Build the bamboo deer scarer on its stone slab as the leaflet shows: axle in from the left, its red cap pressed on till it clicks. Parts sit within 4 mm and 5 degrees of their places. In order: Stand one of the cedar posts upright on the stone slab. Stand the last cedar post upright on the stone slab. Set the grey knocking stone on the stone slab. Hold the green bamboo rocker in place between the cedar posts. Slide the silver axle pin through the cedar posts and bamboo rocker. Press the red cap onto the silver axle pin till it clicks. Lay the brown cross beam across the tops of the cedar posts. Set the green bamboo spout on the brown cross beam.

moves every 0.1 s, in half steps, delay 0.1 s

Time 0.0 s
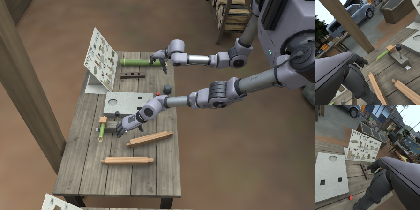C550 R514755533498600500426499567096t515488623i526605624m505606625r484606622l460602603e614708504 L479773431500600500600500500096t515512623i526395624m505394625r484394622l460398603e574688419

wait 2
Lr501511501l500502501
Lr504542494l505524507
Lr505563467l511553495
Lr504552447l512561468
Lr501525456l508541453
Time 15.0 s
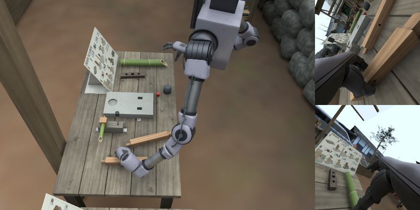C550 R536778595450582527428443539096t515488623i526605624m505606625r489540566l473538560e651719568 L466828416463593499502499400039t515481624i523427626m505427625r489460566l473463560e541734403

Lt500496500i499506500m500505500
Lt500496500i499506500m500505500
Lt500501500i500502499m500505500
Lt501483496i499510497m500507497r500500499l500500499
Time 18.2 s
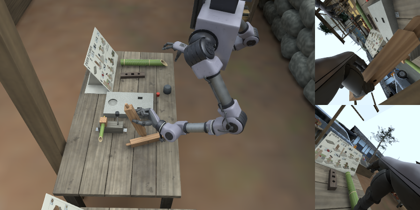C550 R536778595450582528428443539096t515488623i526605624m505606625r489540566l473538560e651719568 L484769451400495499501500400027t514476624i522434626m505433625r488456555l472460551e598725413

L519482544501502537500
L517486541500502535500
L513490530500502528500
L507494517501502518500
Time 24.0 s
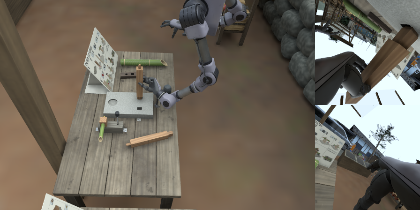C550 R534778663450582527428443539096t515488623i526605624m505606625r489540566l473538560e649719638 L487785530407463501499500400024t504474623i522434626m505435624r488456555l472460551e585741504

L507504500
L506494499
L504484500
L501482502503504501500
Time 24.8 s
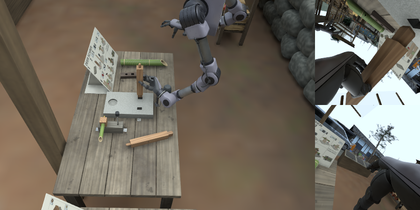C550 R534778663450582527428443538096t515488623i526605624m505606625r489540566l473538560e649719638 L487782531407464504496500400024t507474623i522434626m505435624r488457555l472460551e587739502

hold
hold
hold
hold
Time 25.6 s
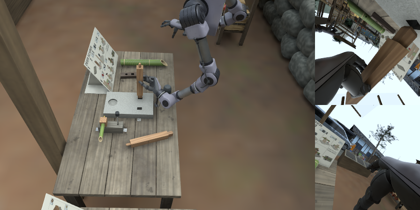C550 R534778663450582527428443539096t515488623i526605624m505606625r489540566l473538560e649719638 L487783531407463507493500400024t505473623i522434626m505435625r488456555l472460551e586740501

L500518500
L500516500
L500514500
L503516498
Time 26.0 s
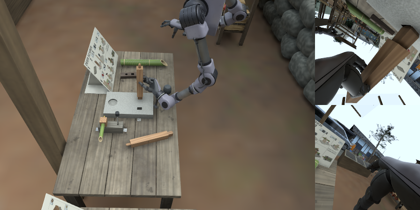C550 R534778663450582527428443539096t515488623i526605624m505606625r489540566l473538560e649719638 L487785531408462508492500400023t503473622i522435626m505435625r488457555l472460551e583741502

L505516497
Lt517457480
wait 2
L505510497t516462485i498524491m500520491
L505506497t515466488i498522492m500518492
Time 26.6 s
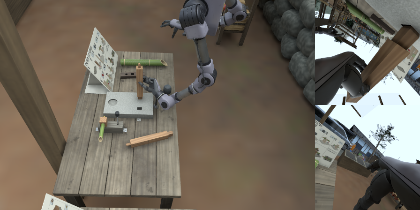C550 R534778663450582527428443539096t515488623i526605624m505606625r489540566l473538560e649719638 L487785531408462508492500400023t502473622i522435626m505435625r488456555l472460551e583741502

L507498496496500498500t515469490i498520493m500516493
L505488497t514471491i498518494m500514494
L502484499t512472492i499517495m500512495
L498486501t508473492m500511496
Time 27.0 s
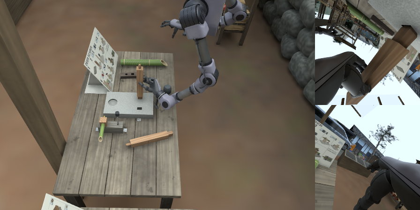C550 R534778663450582527428443538096t515488623i526605624m505606625r489540566l473538560e649720638 L488784531407463508492498400025t507475623i522434626m505436625r488456555l472460551e585740501

Lt506474493i499517495m500510496
Lt505474493m500509496
Lt505475493i499516495
Lt505475493
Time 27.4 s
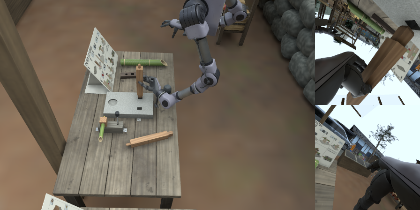C550 R534778663450582527428443538096t515488623i526605624m505606625r489540566l473538560e649719638 L487782531407463508492498400025t507475624i522434626m505436625r488456555l472460551e586739500

hold
Lt505476494m500509497
hold
Li499515496
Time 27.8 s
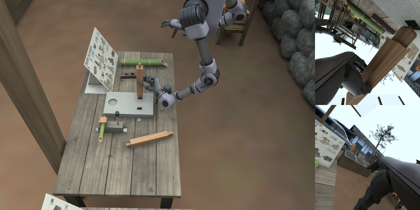C550 R534778663450582527428443539096t515488623i526605624m505606625r489540566l473538560e649719638 L487782531407463508492498400025t506475623i522434626m505436625r488456555l472460551e586740500

Lt505476494
L501502502
L499506503
L499506503
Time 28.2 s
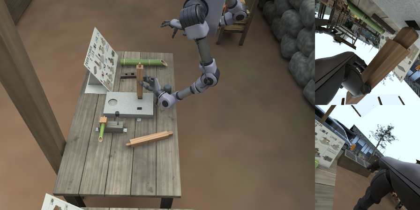C550 R534778663450582527428443539096t515488623i526605624m505606625r489540566l473538560e649719638 L487783531407463508492498400025t504475624i522435626m505436625r488456555l472460551e586740501

L499506503
hold
hold
Lt505477494m500509497
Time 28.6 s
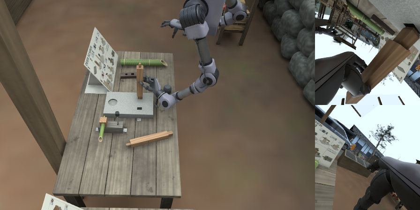C550 R534778663450582527428443539096t515488623i526605624m505606625r489540566l473538560e649719638 L487784532407463508492498400025t504475623i522435626m505436625r488456555l472460551e585740501

hold
hold
L500502504
L501504509
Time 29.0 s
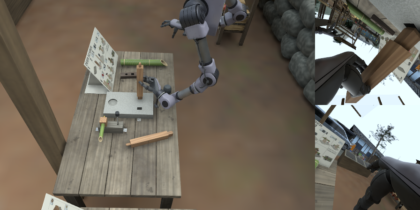C550 R534778663450582527428443539096t515488623i526605624m505606625r489540566l473538560e649719638 L487784532407463508492499400024t503475623i522435626m505436626r488457555l472460551e585740501

L501506506
L501506502
L500506500
L498508501
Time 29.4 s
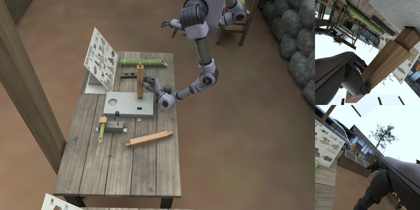C550 R534778663450582527428443539096t515488623i526605624m505606625r489540566l473538560e649719638 L488785533407463508492498400024t503475623i522435626m505436626r488456555l472460551e584741503

hold
hold
hold
L503502498
L503498498
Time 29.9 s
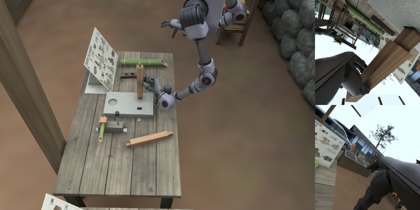C550 R534778663450582527428443539096t515488623i526605624m505606625r489540566l473538560e649719638 L487785533408463508492499400024t501474623i522435626m505435626r488456555l472460551e584741503

L501494497
L499492498
L500494500
hold
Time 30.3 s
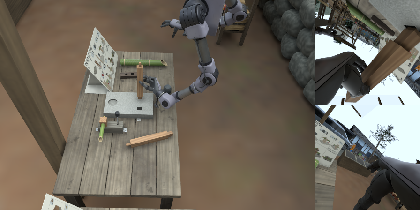C550 R534778663450582527428443539096t515488623i526605624m505606625r489540566l473538560e649719638 L487785533407463508492498400024t502475623i522435626m505435626r488456555l472460551e585740502

hold
hold
L499498498503500501500
L499498498504502500500
L497500499504504500500
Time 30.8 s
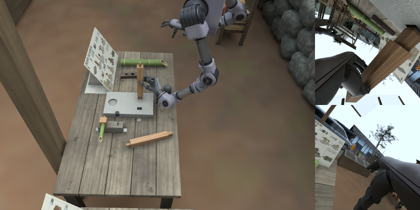C550 R534778663450582527428443539096t515488623i526605624m505606625r489540566l473538560e649719638 L488784533407463508492499400024t502475623i522435626m505435626r488456555l472460551e585740502

L497500499507504500500
L499500498507504500500
hold
hold
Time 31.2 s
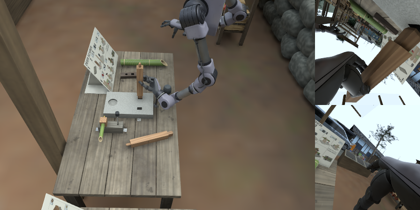C550 R534778663450582527428443539096t515488623i526605624m505606625r489540566l473538560e649719638 L487784533408463509489504401024t502475623i522435626m505435626r488456555l472460551e583741502

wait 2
L500500500
L501502502
L501506502
L498510501
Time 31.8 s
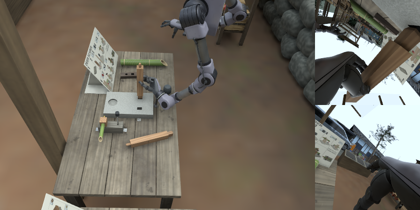C550 R534778663450582527428443539096t515488623i526605624m505606625r489540566l473538560e649719638 L488785533408463509489504401024t502475623i522435626m505435626r488456555l472460551e583741502

L498510501
L500508500
L500504500502500499500
hold
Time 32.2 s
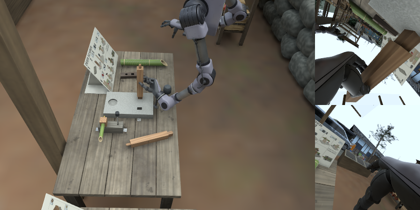C550 R534778663450582527428443539096t515488623i526605624m505606625r489540566l473538560e649719638 L488787533408463509489504401024t502475623i522436626m505435626r488456555l472460551e581742503

hold
L500500500
hold
L501502497
L501506497501500497500
L500512496500500493500
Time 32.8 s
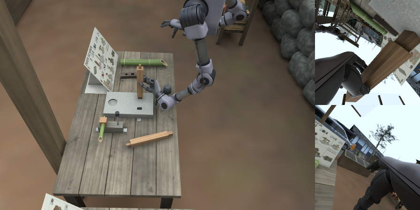C550 R534778663450582527428443539096t515488623i526605624m505606625r489540566l473538560e649719638 L488787532408463509489505401024t502475623i522436626m505435626r488457555l472460551e581742503

L501516495499500491500
L502518496498500489500
L502518499499500487500
L502516499499500487500
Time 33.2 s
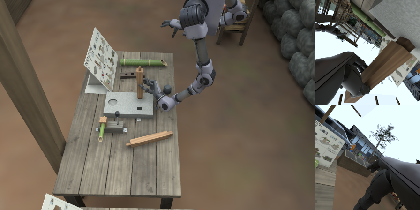C550 R534778663450582527428443539096t515488623i526605624m505606625r489540566l473538560e649719638 L488790532406469509489505401024t502475623i522435626m505435626r488456555l472460551e581742503

L502514499500500488500
L502510499500500493500
L501506502501500495500
L500504500500500496500
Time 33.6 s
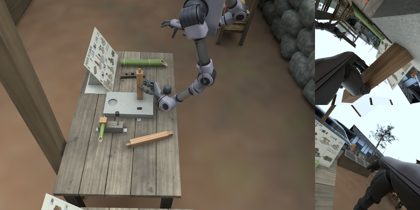C550 R534778663450582527428443539096t515488623i526605624m505606625r489540566l473538560e649719638 L488793531403476509489506401024t502475623i522435626m505435626r488456555l472460551e582742503

hold
hold
hold
L503506501t504488498i500507498m500505498
L504506500t501500500i500500501m500501500
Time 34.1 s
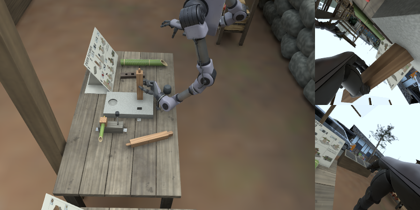C550 R534778663450582527428443539096t515488623i526605624m505606625r489540566l473538560e649719638 L488794532403477509489507401024t502475623i522435626m505435626r488456555l472460551e582742503

Lt500501500i500499500m500499500
hold
Lt501500500i500499499m500499499
Lt501500500
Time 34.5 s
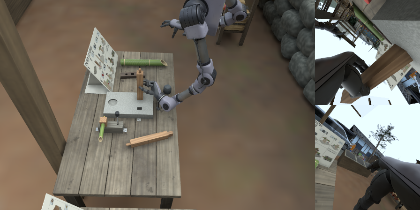C550 R534778663450582527428443539096t515488623i526605624m505606625r489540566l473538560e649719638 L488794532403477509489507401029t500478623i522434627m505433626r488457555l472460551e582742503

Lt502503500i501495500m500495500
Lt509506500i501491499m500492499r500502505l500501504
Lt514509501i501490499m500489499r500503506
L504498500t511509501i501490499m500490499r500501506l500501504
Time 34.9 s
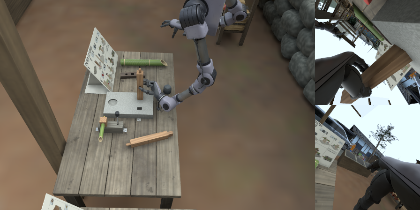C550 R534778663450582527428443539096t515488623i526605624m505606625r489540566l473538560e649719638 L488794532403478509489506401039t506482623i523427626m505427625r488458558l472461553e582742503

L516494500i501493500m500493500r500501506l500501504
L533492497t502502500r500501505l500501504
L553490495
L564486486499500498500t501499500
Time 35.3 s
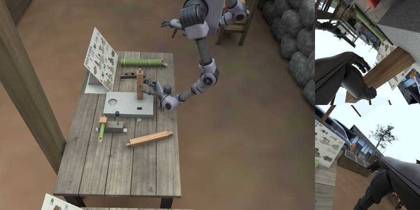C550 R534778663450582527428443539096t515488623i526605624m505606625r489540566l473538560e649719638 L493793531403478509489506401055t514489624i524419626m505419625r489460565l473462558e585740502

L566488466499500491500l500500501
L558492441502498483500
L541498416502494476500
L523504401502492468500
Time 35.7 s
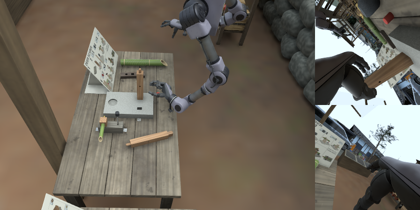C550 R534778663450582527428443538096t515488623i526605624m505606625r489540566l473538560e649719638 L506791521401487508491508401054t515488624i524419626m505419625r489460566l473462559e596733497

L509506400503492466500
L500508401502492464500
L497512407501492467500
L492514412503490466500
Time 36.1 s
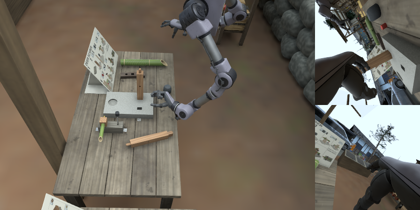C550 R534778663450582527428443539096t515488623i526605624m505606625r489540566l473538560e649719638 L508794502401510503498510401054t515488624i524419626m505419625r489460566l473462559e599722480

L490514416502490464500
L488514417501492462500
L486516425502492464500
L485518430502490464500
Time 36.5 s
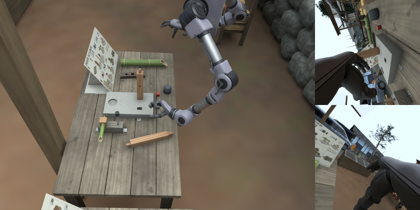C550 R534778663450582527428443539096t515488623i526605624m505606625r489540566l473538560e649719638 L506798480408540497508511401054t515488624i524419626m505419625r489460566l473462559e595713465

L486518436502490464500
L486518441500492465500
L487520445500492465500
L485520451502492464500
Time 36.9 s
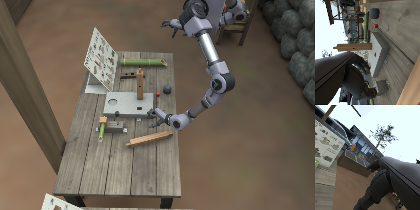C550 R534778663450582527428443539096t515488623i526605624m505606625r489540566l473538560e649719638 L504803466423563493517509402054t515488624i524419626m505419625r489460566l473462559e587706454

L486520457502492464500
L488520463501492467500
L487520470502492468500
L489520477502492468500
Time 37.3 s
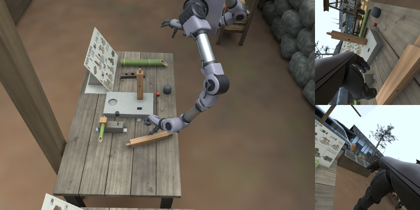C550 R534778663450582527428443539096t515488623i526605624m505606625r489540566l473538560e649719638 L501808457443581490525506403054t515488624i524419626m505419625r489460566l473462559e578703449

L491520480502494471500
L493518483501494474500
L496512489501496481500
L496506493500498488500
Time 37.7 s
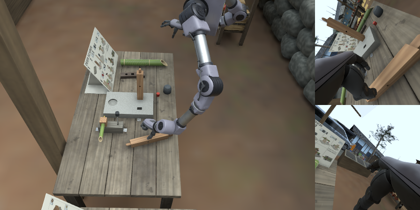C550 R534778663450582527428443539096t515488623i526605624m505606625r489540566l473538560e649719638 L500813453461591489530501405054t515488624i524419626m505419625r489460566l473462559e571705448

L500502496501498495500
hold
hold
hold
hold
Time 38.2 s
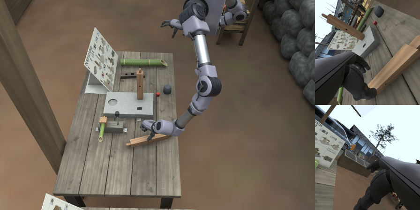C550 R534778663450582527428443539096t515488623i526605624m505606625r489540566l473538560e649719638 L500813452464593489531500405054t515488624i524419626m505419625r489460566l473462559e569706447

L497514499
L495528499
L492544498
L489554497499500498500
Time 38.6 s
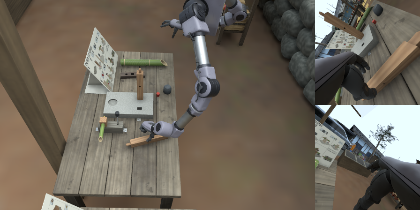C550 R534778663450582527428443538096t515488623i526605624m505606625r489540566l473538560e649719637 L499817452464593489531500405054t515488624i524419626m505419625r489460566l473462559e569710450

L490548499
L493536500t500498500i500502500m500502500
L496522498t500495500i500505499m500505500
L499512498t500495500
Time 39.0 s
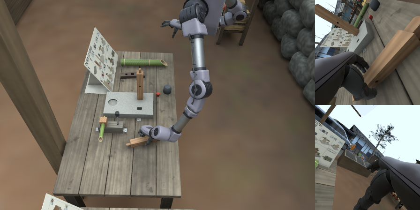C550 R534778663450582527428443539096t515488623i526605624m505606625r489540566l473538560e649719637 L497827452465593489531500405053t515487624i524420626m505420625r489460566l473462559e564721458

L500506500t500495500i500505500m500505500
L500502500t500496500i500504500m500505500
Lt500497500i500504500m500505500
Lt500497500i500504500m500505500
